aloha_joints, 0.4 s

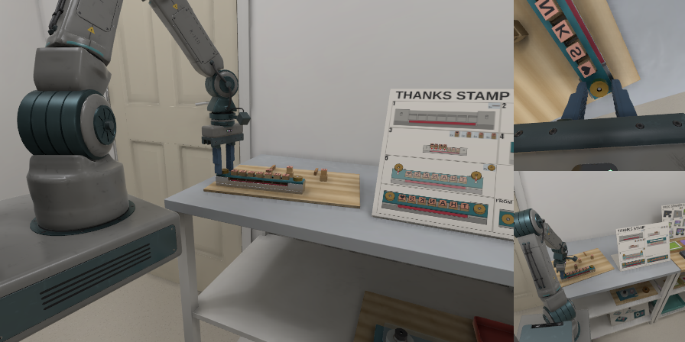R joints -36 24 -39 130 28 34 70, 434 15 54, 0 1 -100, -100 7 0, 33. Torso joints 482. Base. Camera -148 -553 276, 76 59 -27, 61 -79 0
[-0.630, 0.419, -0.684, 2.266, 0.489, 0.598, 1.217, 0.30, 0.482, 0.000, 0.000, 0.000]

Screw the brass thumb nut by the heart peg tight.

[-0.434, 0.370, -0.451, 2.267, 0.313, 0.556, 0.490, 0.26, 0.482, 0.000, 0.000, 0.000]
